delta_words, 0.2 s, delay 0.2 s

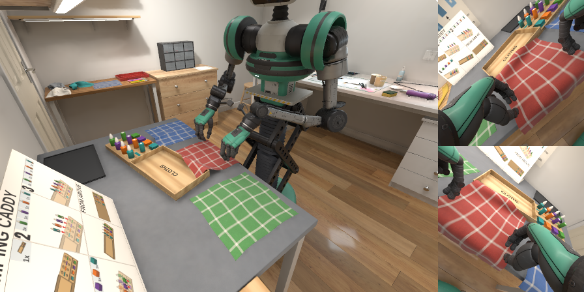R -73 478 868, 2 100 -4, -75 -1 -66, 13, tips 15 33 124, 23 61 125, 6 61 126, -9 40 66, -21 39 59. L 38 477 699, -3 100 4, 90 1 43, 14, tips 15 -32 124, 23 -61 125, 6 -61 125, -10 -40 66, -22 -39 60. Base. Camera 512, -1 52 85, 100 2 0

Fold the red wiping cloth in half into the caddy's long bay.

R left 2 up 2 near 2 open 1t500500500i500500500m500500500r500500500l500500500 L left 2 up 2 near 2t500500500i500500500m500500501r500500500l500500500 B500500500
